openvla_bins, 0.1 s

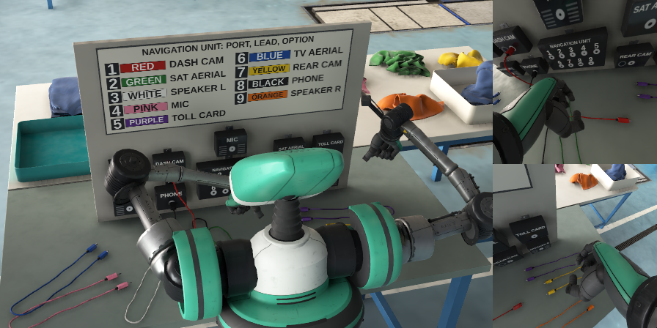R 357 -14 1810, -44 74 51, 55 -23 80, 12, tips 17 28 106, 18 66 107, 6 43 75, -10 40 66, -21 39 60. L 18 143 1807, 30 69 66, 63 38 -68, 12, tips 18 -28 107, 18 -66 108, 7 -43 75, -10 -40 66, -21 -39 60. Base. Camera 1272, 3 -82 -57

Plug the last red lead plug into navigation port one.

128 128 128 128 128 128 32 128 128 128 128 128 128 128 128 128 128 128 128 128 128 128 144 134 134 130 142 143 32 128 128 128 128 128 128 128 128 128 128 128 128 128 128 128 128 128 128
